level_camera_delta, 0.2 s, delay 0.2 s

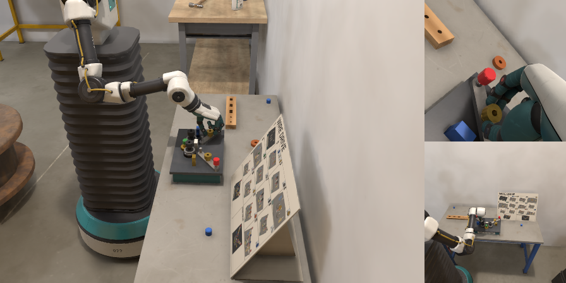R -11 811 1242, 4 100 0, 97 -4 25, 19, tips 15 30 123, 23 63 124, 6 64 124, -10 40 63, -21 39 57. Base. Camera 1696, 0 57 82, 100 0 0

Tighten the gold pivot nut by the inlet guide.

R501499501499593501484t503517495i499492498m499491497r500500495l500500497 B500500500
